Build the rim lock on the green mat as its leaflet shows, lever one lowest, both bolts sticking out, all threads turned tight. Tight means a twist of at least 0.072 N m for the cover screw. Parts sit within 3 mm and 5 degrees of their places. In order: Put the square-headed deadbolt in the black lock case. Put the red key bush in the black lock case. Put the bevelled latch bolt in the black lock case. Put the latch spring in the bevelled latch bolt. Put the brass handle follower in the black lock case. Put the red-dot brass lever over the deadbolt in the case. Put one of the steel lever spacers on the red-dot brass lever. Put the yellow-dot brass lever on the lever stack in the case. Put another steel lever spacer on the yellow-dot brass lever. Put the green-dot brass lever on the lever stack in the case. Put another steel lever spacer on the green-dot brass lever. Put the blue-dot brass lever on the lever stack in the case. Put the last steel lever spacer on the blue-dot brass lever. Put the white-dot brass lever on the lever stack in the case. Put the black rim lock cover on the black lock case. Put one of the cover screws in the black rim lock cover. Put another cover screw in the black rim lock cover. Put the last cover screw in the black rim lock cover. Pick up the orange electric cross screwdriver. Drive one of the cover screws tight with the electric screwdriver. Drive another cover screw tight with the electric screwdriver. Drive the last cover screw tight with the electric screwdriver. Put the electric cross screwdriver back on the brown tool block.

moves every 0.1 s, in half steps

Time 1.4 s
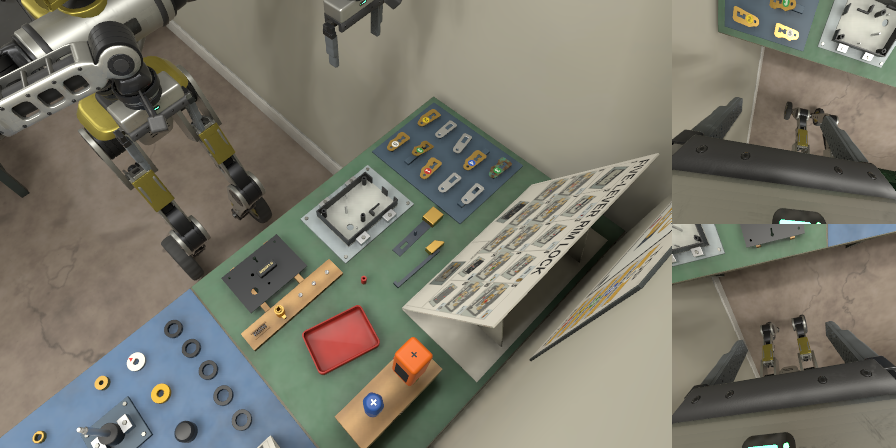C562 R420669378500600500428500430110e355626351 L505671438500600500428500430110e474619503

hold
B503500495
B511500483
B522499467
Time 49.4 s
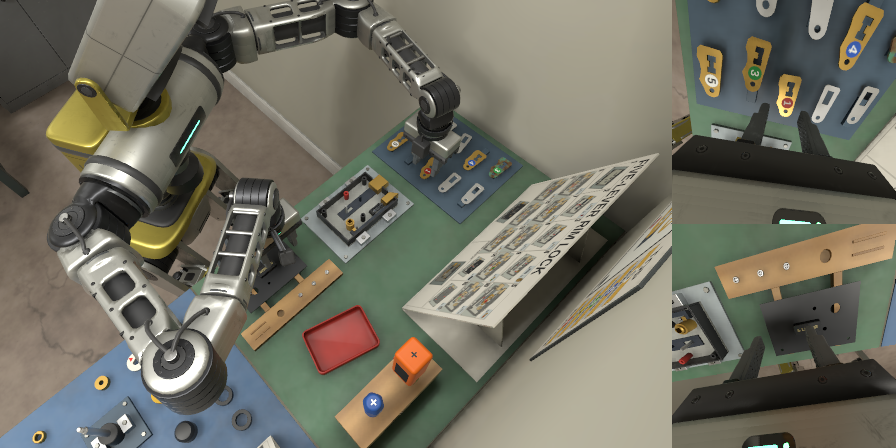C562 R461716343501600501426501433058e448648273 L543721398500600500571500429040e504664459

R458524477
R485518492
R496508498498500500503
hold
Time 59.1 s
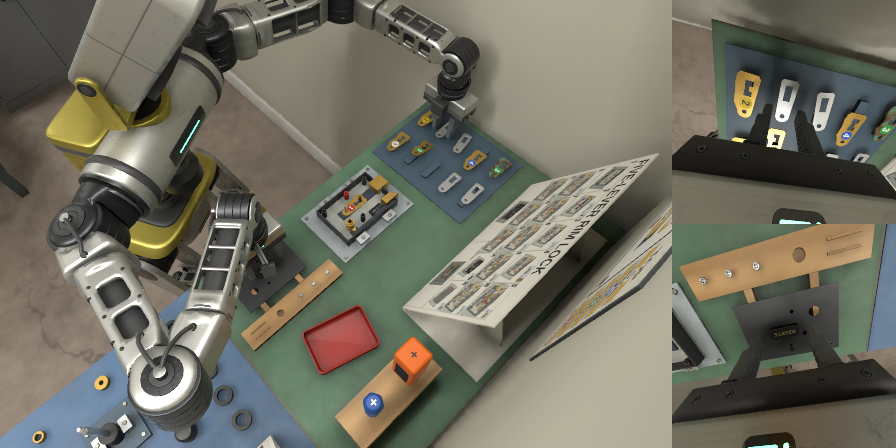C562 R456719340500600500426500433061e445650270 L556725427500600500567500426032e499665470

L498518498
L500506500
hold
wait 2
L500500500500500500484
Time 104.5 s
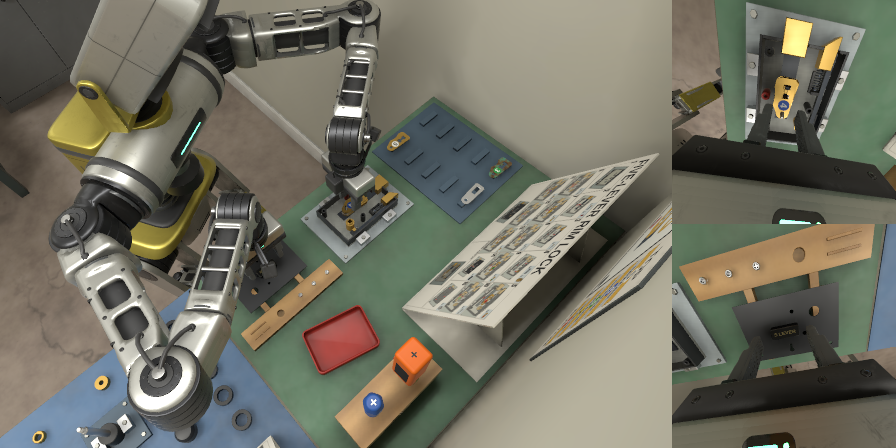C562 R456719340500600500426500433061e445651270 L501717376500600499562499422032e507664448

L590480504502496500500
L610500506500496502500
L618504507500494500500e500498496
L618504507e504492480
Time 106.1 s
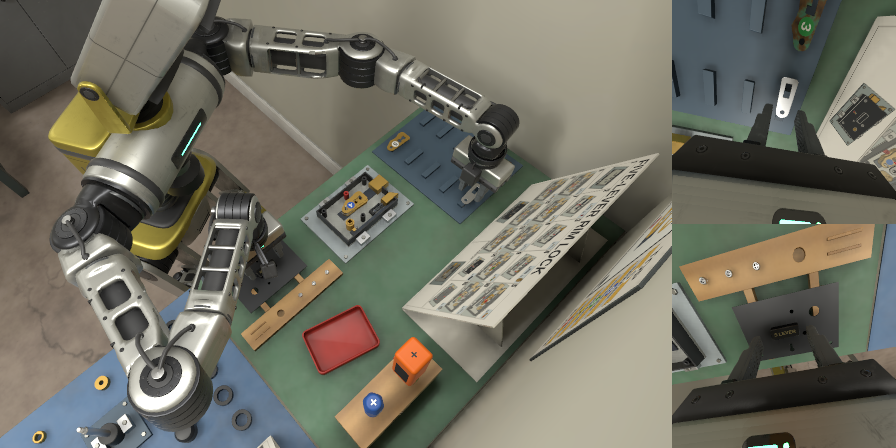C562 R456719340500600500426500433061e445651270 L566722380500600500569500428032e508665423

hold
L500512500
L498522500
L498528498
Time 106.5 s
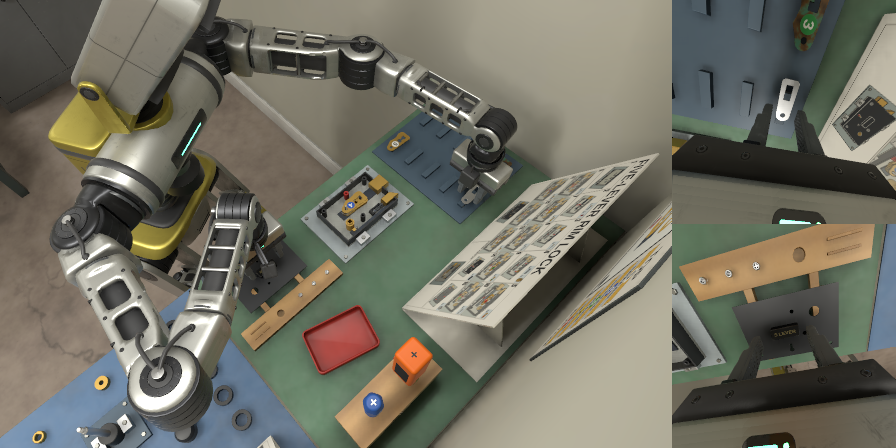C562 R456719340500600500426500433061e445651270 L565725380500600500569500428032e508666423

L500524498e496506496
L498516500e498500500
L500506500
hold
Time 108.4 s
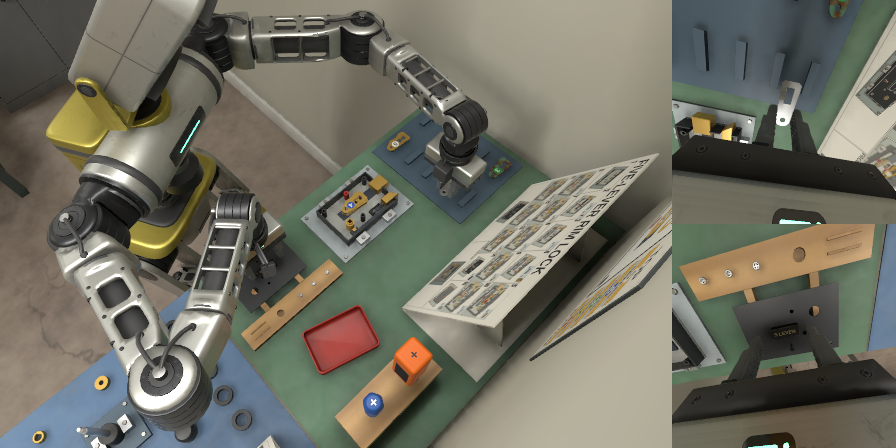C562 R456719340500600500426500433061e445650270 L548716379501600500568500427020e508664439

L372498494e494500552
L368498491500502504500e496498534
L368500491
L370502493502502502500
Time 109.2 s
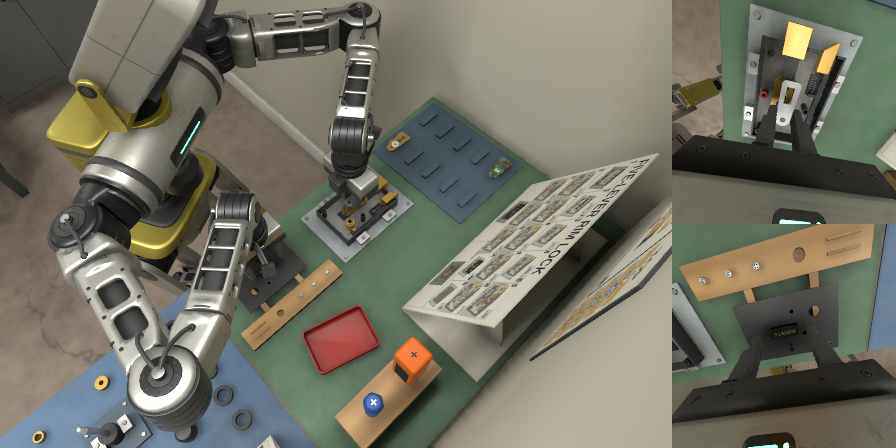C562 R456719340500600500426500433061e445651270 L500718375500600501567501426020e507666447

L492516499
hold
hold
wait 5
L498502500502500502500
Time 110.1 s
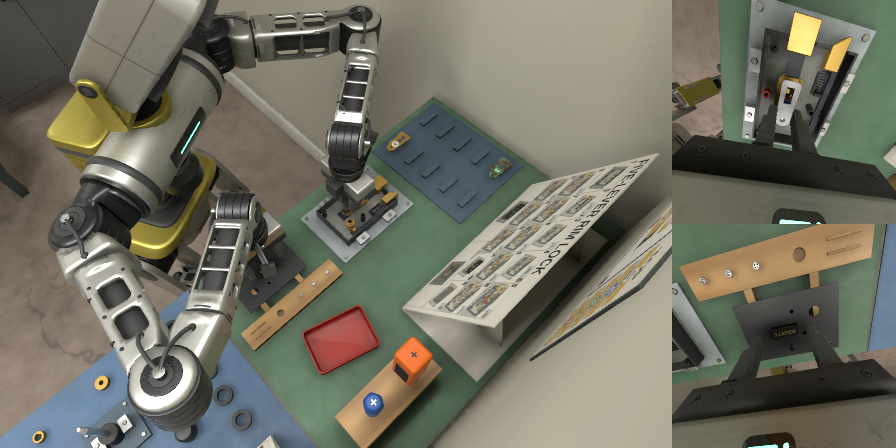C562 R456719340500600500426500433061e445651270 L499720375499600501567501426020e507667446

L498506500504500504500
L500508502
L500508502
L500508500
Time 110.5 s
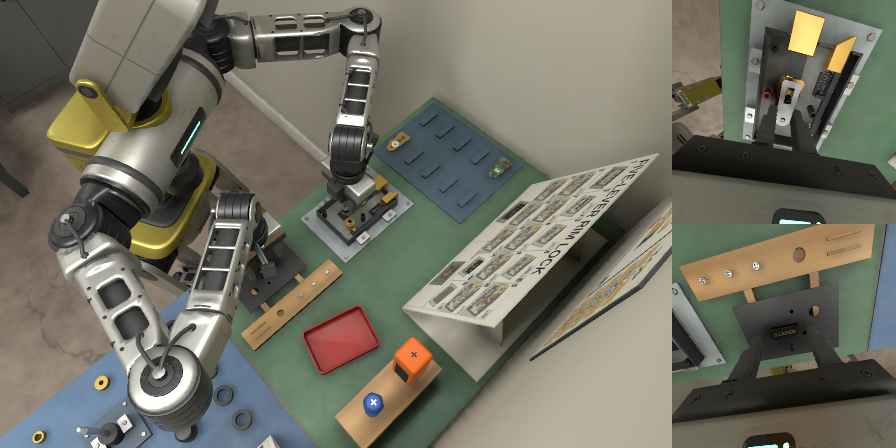C562 R456719340500600500426500433061e445651270 L499722375497600502567504426020e507668446

L500508500
L500508500
hold
L500502500
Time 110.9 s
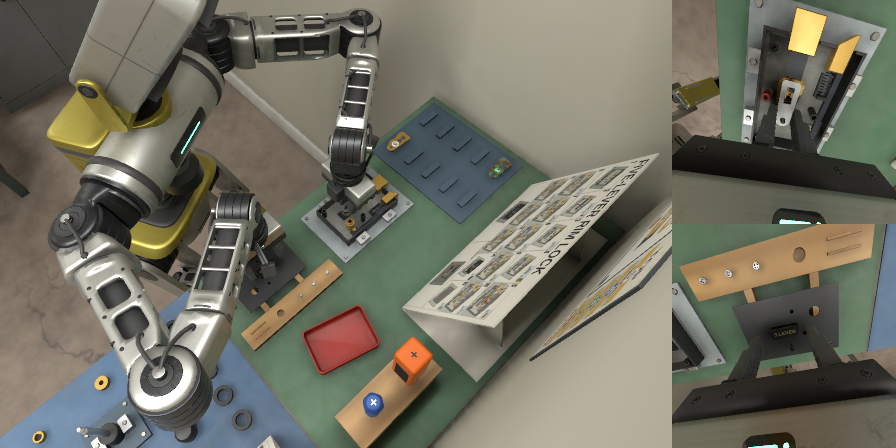C562 R456719340500600500426500433061e445651270 L499723375497600502567504426020e507669446

hold
hold
L500502500500500500510
L500502500500500500506
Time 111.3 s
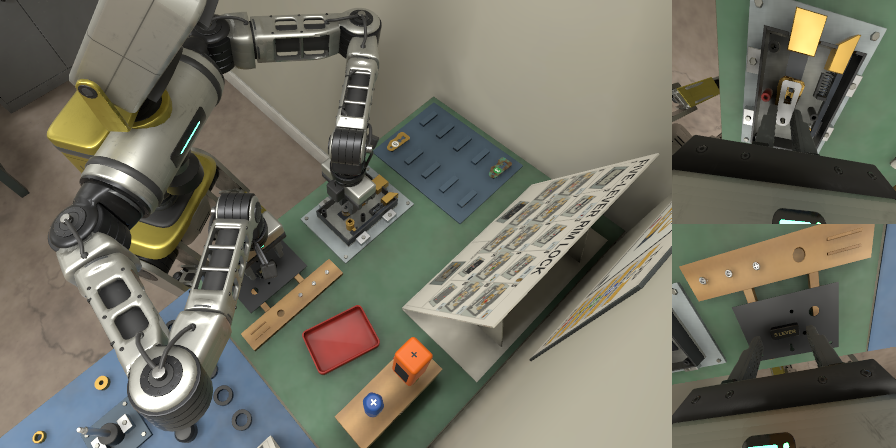C562 R456719340500600500426500433061e445651270 L499723375497600502567503426028e507669446

hold
hold
L500494500
L500478500
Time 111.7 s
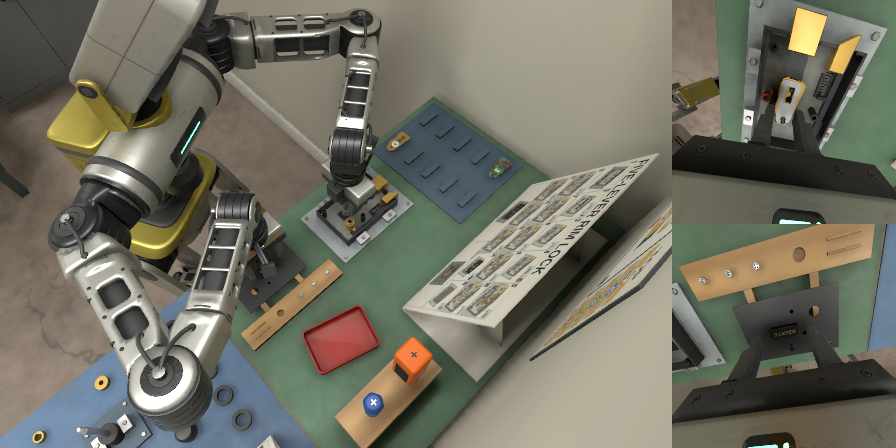C562 R456719340500600500426500433061e445651270 L499723375497600502567504426026e507669446

L505464509
L524458535500502498503
L543466565500502498506
L558482589498504500500e476480590
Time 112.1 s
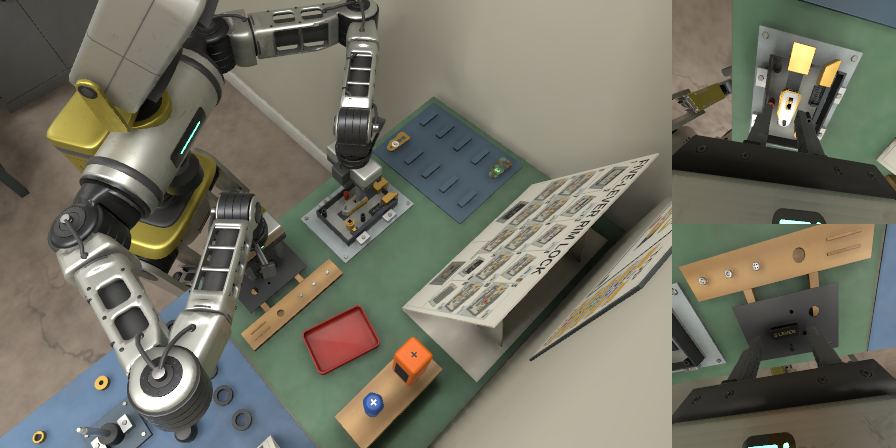C562 R456719340500600500426500433061e445651270 L504715382498600502566503425032e506665453

L565498602498504500503
L568504606498504498500
L568506606498504498503
L567510604498504498500
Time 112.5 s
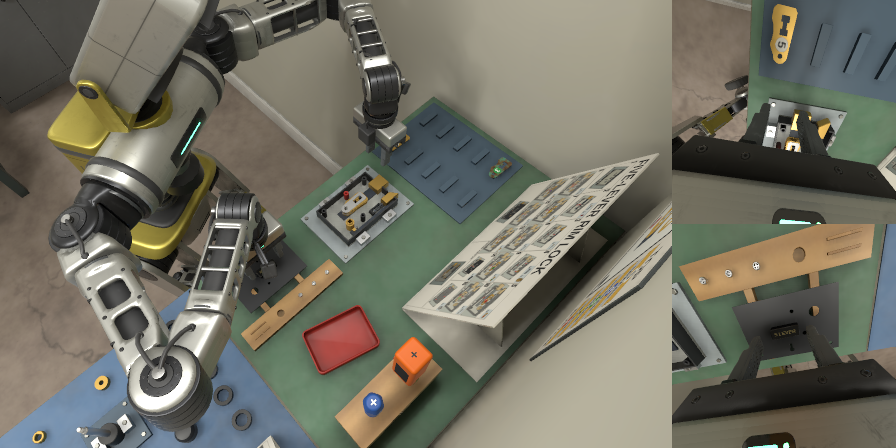C562 R456719340500600500426500433061e445651270 L518715405499600500564501423038e497664474

L556518589500504498500
L534528554
L515532524e491500511
L505520507
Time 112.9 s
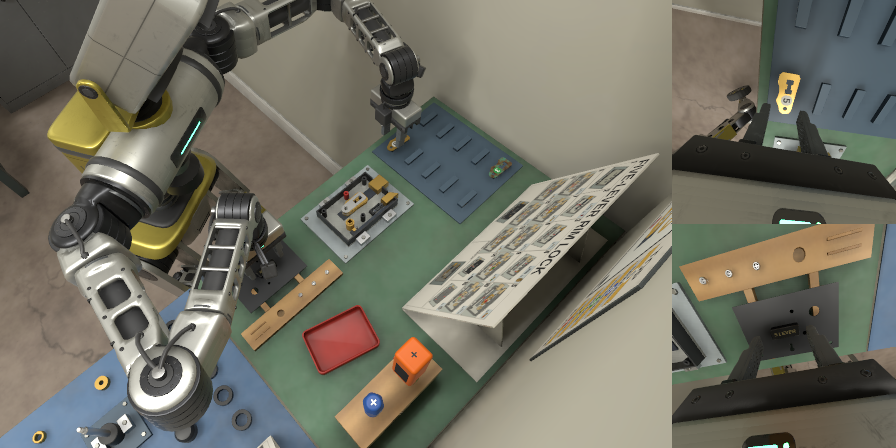C562 R456719340500600500426500433061e445650270 L526721419500600500562500422038e491664482

hold
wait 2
L500500500
hold
hold
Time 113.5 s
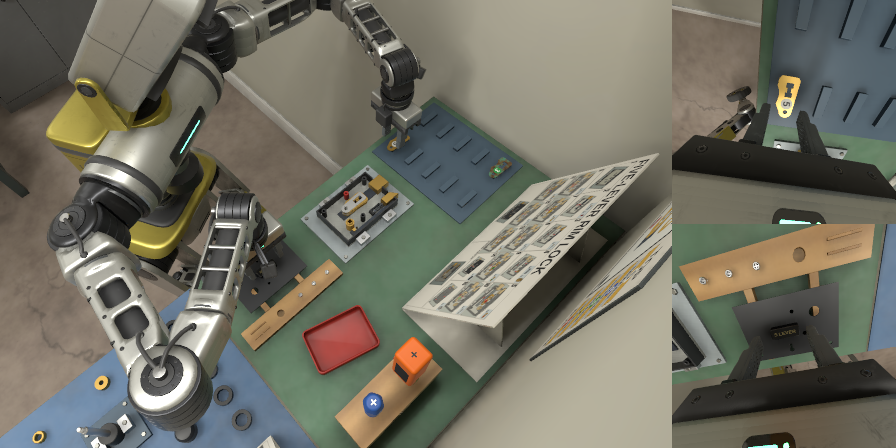C562 R456719340500600500426500433061e445650270 L526721419500600500562500422038e491664482

L500512500
L498522500
L498528498
L498526498
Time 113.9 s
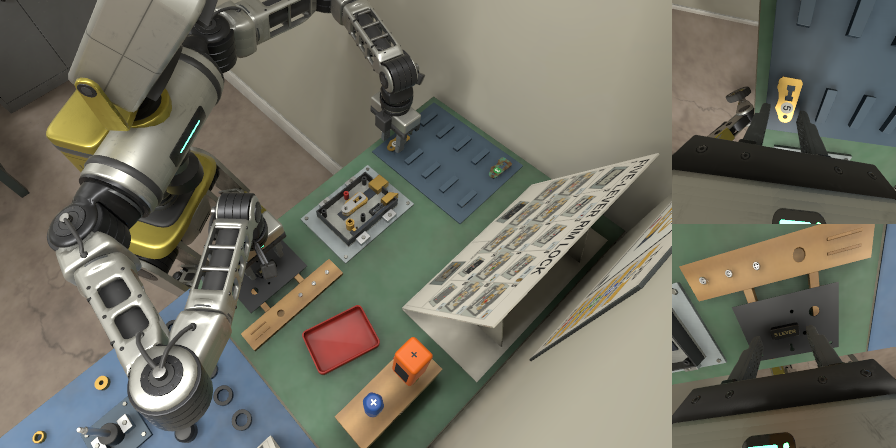C562 R456719340500600500426500433061e445650270 L526726419500600500562500422038e491665482

L500516500
hold
hold
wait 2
L500500500500502500484
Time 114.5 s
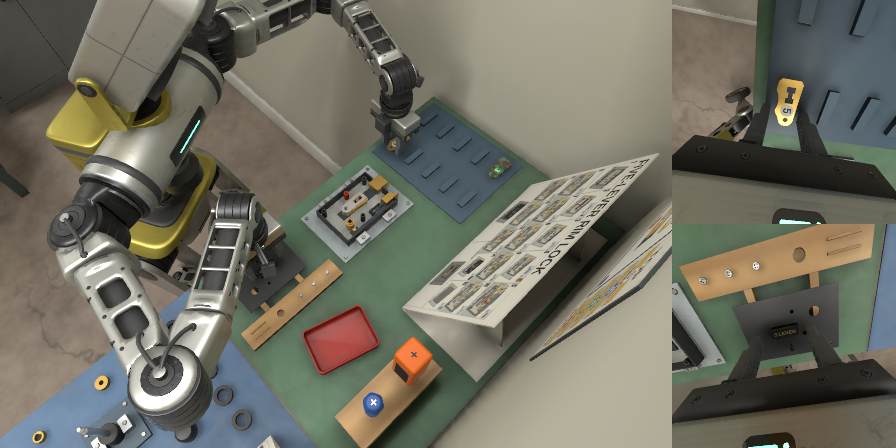C562 R456719340500600500426500433061e445650270 L526727419500600500562500422038e491666481

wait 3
L500500500500500500495
hold
hold
R500512500 L500482500
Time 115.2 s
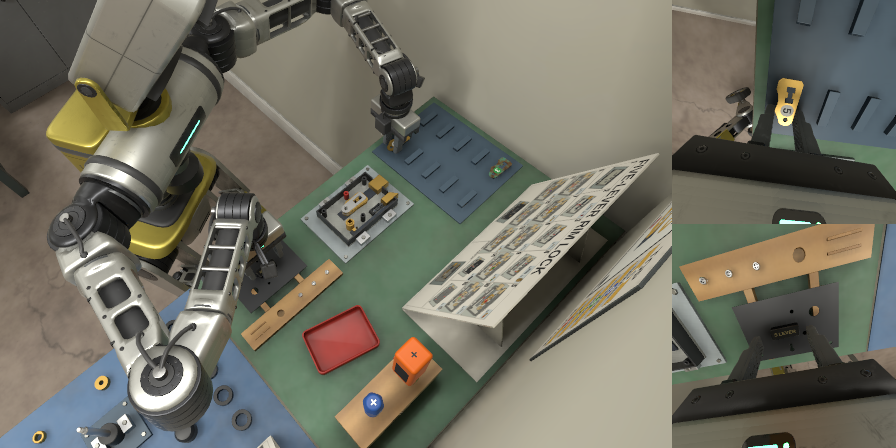C562 R456719340500600500426500433061e445650270 L526727419500600500562500421026e491666481

R498524500 L496462496
R498528500 L483448472
R500526500 L464448446
R500516500 L447466418
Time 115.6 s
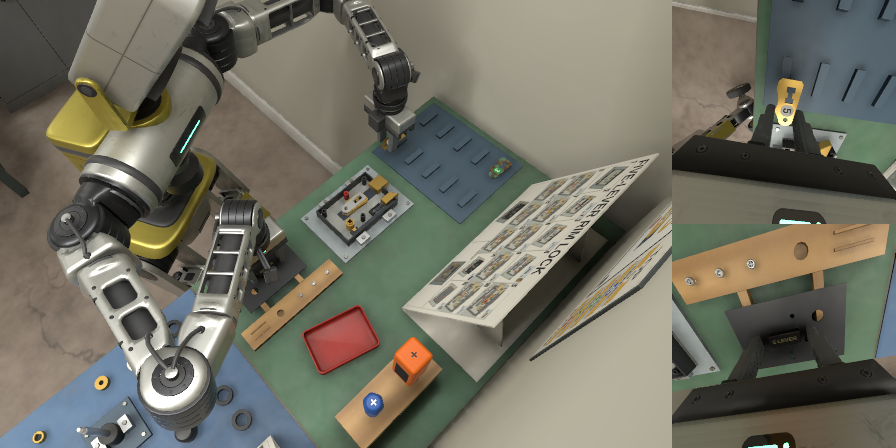C562 R456725340500600500426500433061e446654270 L521717411500600500562500421026e493664479

L435488400
R500500500 L430498393500500502500e545502419
L429498395e542498410
L431498398
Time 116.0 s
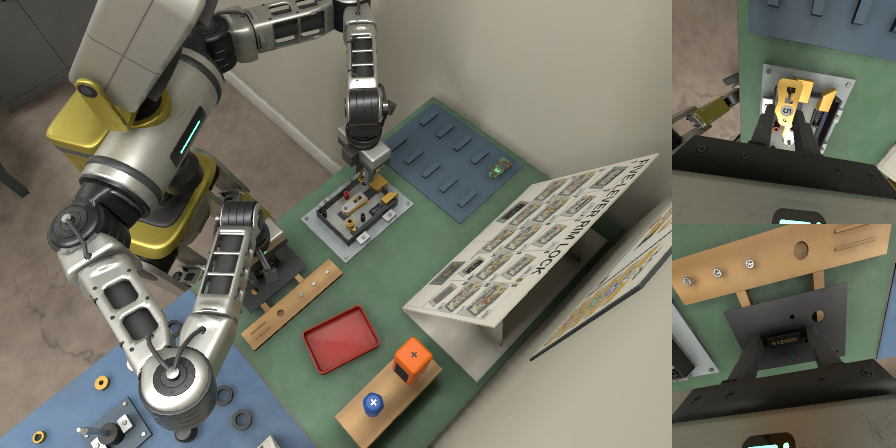C562 R456725340500600500426500433061e446654270 L506716387500600501562501421026e503664462

L438504406502500500500
L459518437
L479530469
L493522491
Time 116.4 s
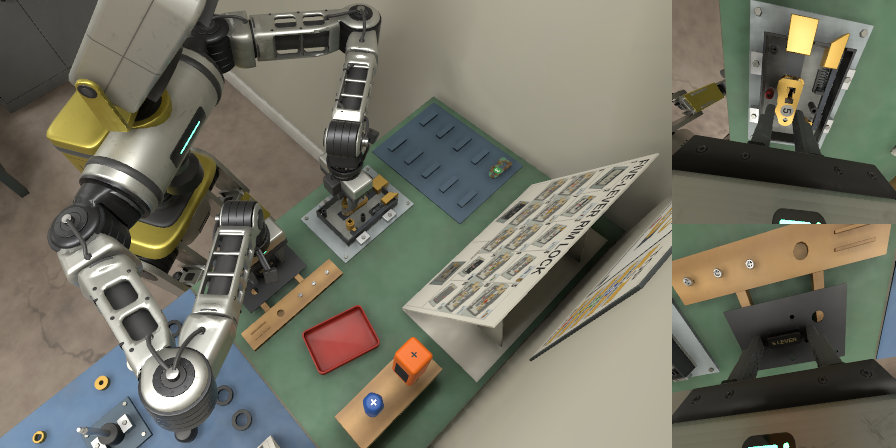C562 R456725340500600500426500433061e446654270 L498720376499600502562502421026e507667447

L500508498
hold
hold
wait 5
L500502500
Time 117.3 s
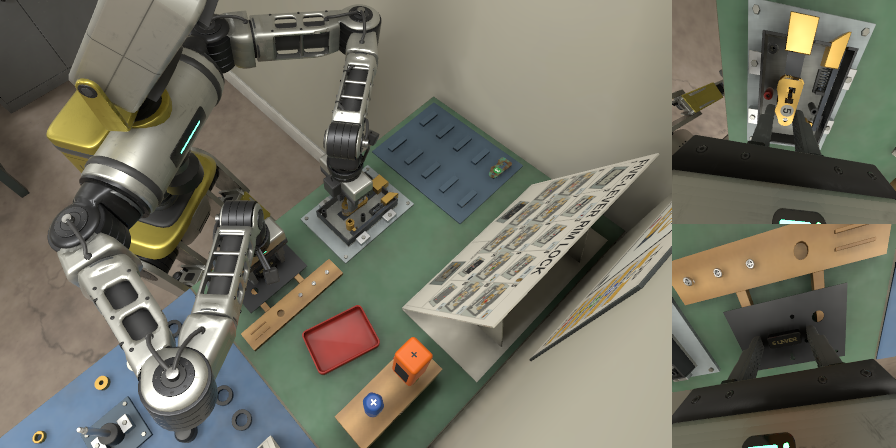C562 R456725340500600500426500433061e446654270 L498720376499600501562501421026e507667447

hold
L498506500
L498508500
L500510500
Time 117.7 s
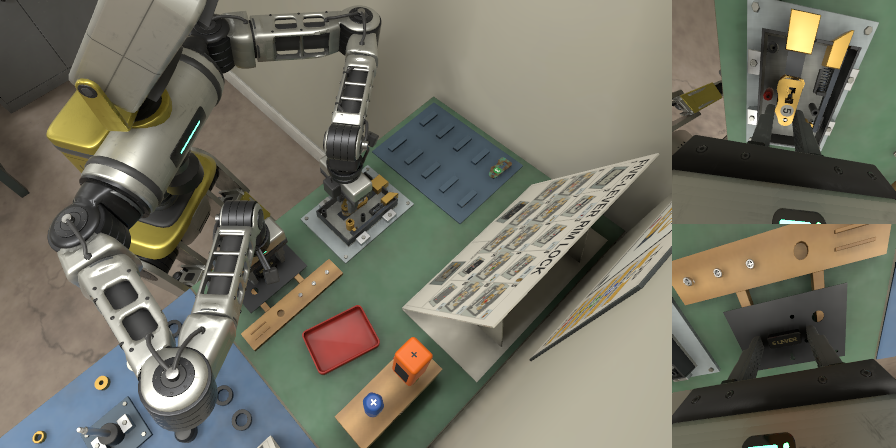C562 R456725340500600500426500433061e446654270 L498722376499600501562501421026e507668446

L500512500
L500510500
hold
hold
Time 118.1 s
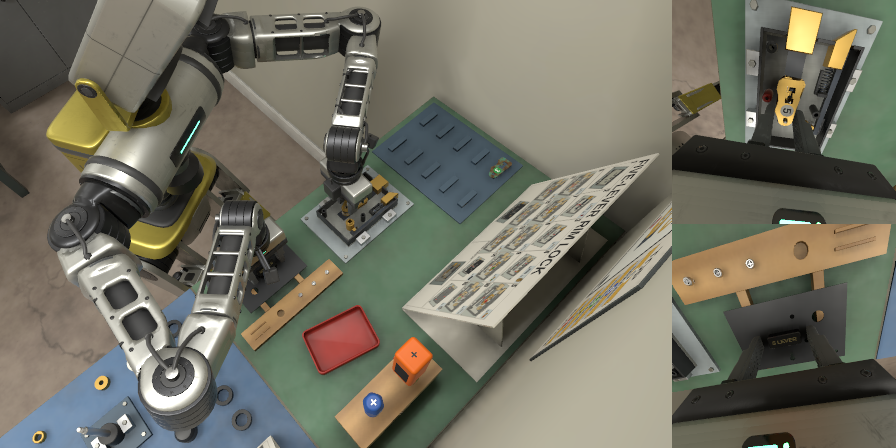C562 R456725340500600500426500433061e446654270 L498723376499600501562501421026e507669446

L500500500
hold
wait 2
R500500500500500500474 L500500500500500500510
L500500500500500500506
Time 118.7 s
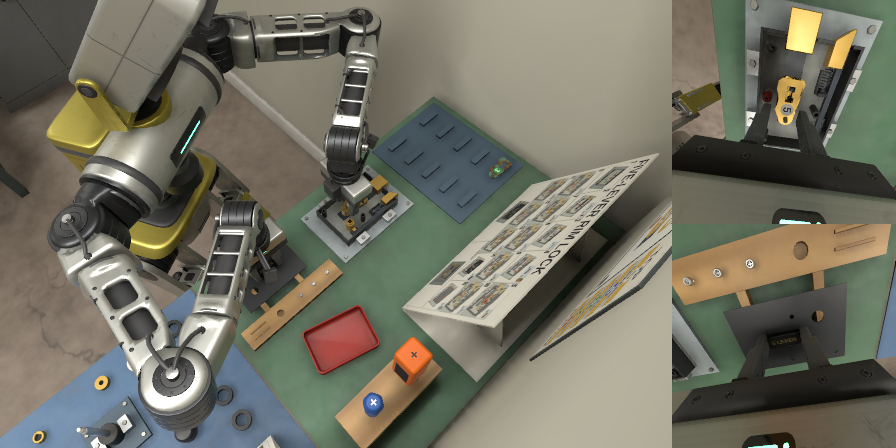C562 R455725340500600500426500433044e446654270 L498723376499600501562501421034e507669446

hold
hold
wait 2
R500482500 L500484500
R506462503 L506466505
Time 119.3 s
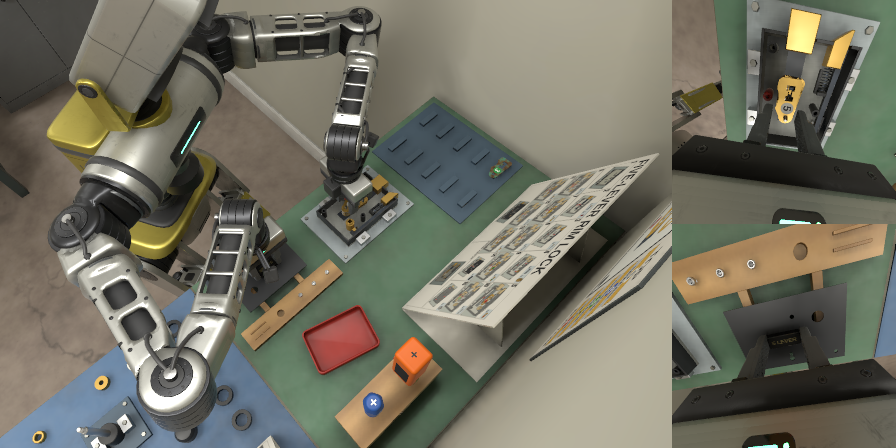C562 R456723340500600500426500433044e446654270 L498721376499600501562502421032e507668446

R528446519 L528456523
R556442539 L553456546
R582458560 L577468567
R599480570 L590482579
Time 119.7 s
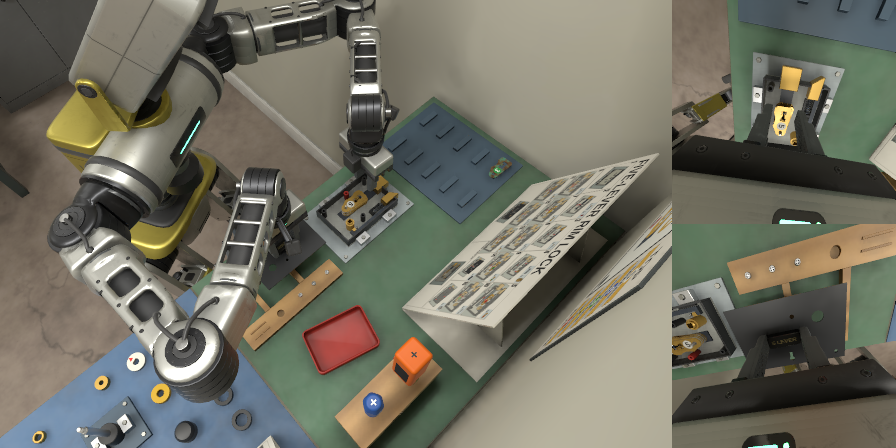C562 R469713350500600500426500433044e453648278 L511713387499600501562501421032e505664456

R606492574 L595488583
R606492576e560500589 L597490583
R606492576e552498590 L597490583
R606494574 L597488583
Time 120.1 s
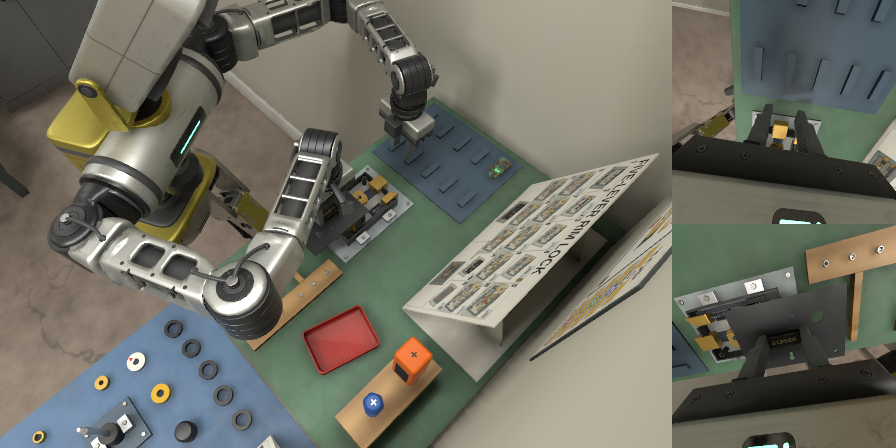C562 R492712366499600500426500433044e466648297 L532710405499600501562502421032e500663468

R595506565 L595490581
R579518553 L588494576e495490511
R547528531 L562506555
R517532510 L535516530
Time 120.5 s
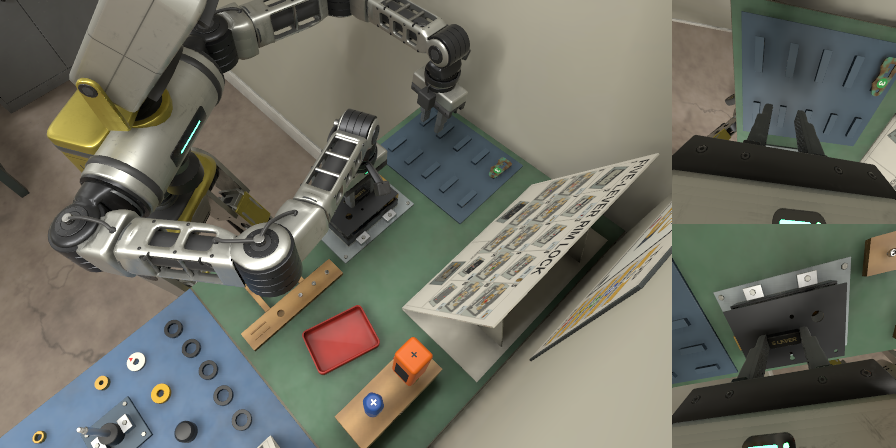C562 R505716377500600500426500433044e472652313 L548710420499600501562502421032e499661471

R502520498 L513514512
R500506498 L504506502
hold
R500500500498500500500
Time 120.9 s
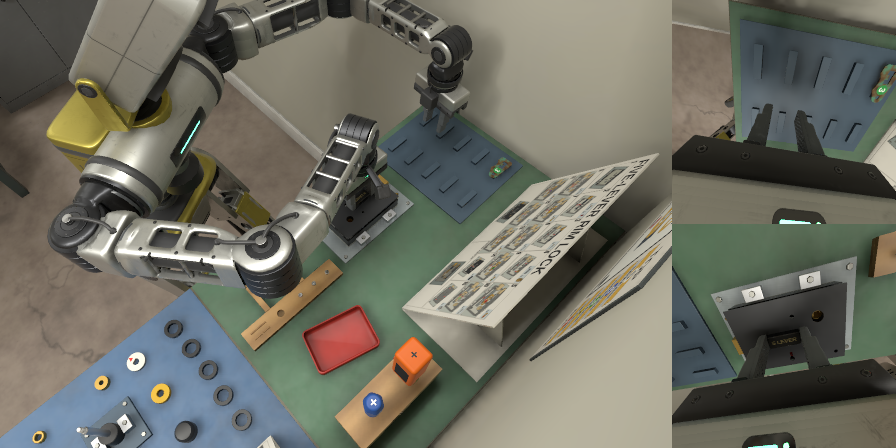C562 R505718376500600500426500433044e472653313 L549712421499600501562502421032e498662471

hold
hold
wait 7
R498500498
R498502498
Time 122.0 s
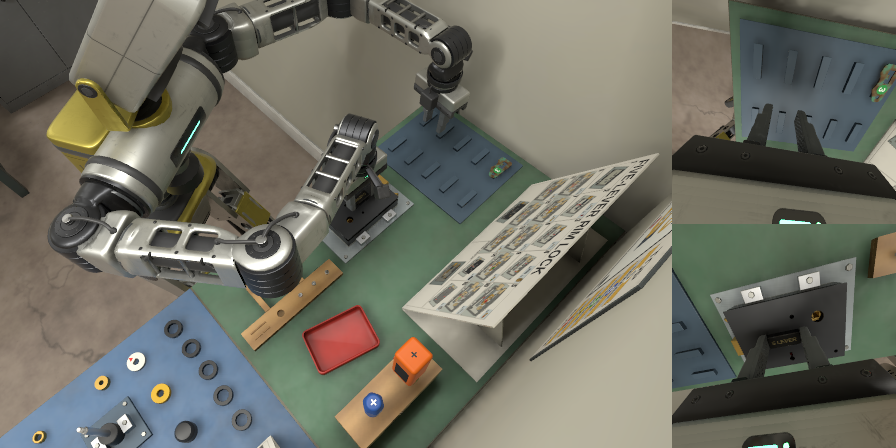C562 R505718376500600499426500433044e472653313 L549712421499600501562502421032e499662471

R500506500
R500508500
R500506500
R500504500
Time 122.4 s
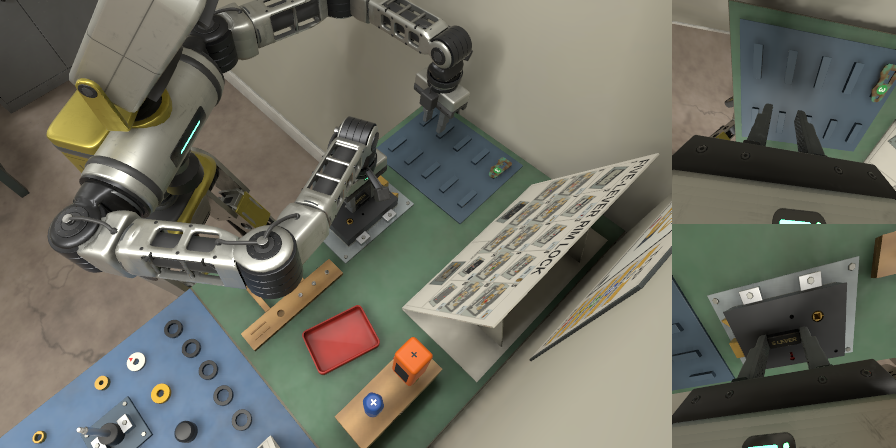C562 R505720376500600499426500433044e472654313 L549712421499600501562502421032e499662471

hold
hold
hold
R498500500500500500510
R500500500500500500506
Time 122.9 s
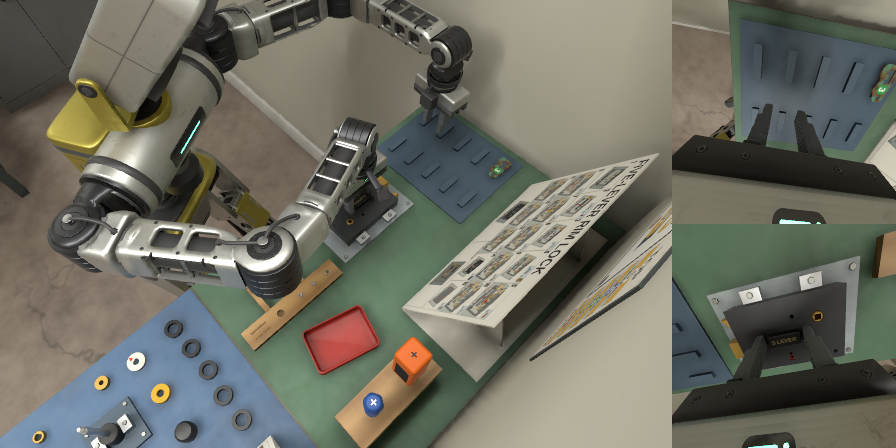C562 R505720376501600500426500433054e472655313 L549712421499600501562502421032e499662471

hold
hold
R498490500
R498472498
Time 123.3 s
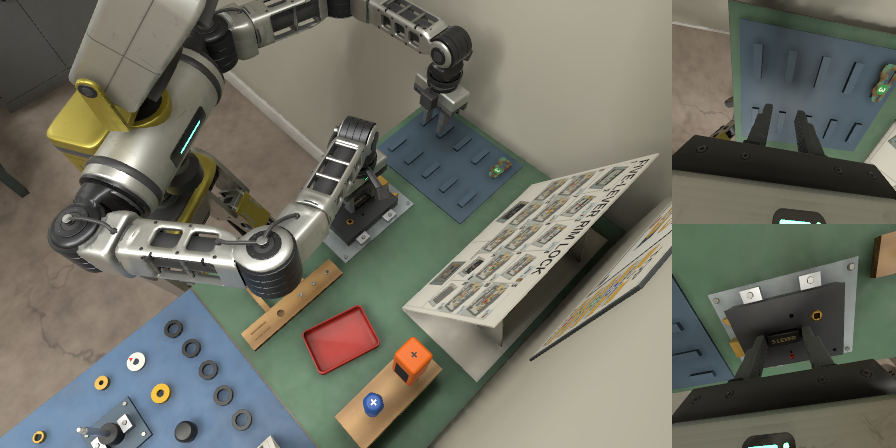C562 R505719376500600499426500433050e472654313 L549712421499600501562502421032e499662471

R487466474500500500491
R467478434
R451492400502500500490
R444500387
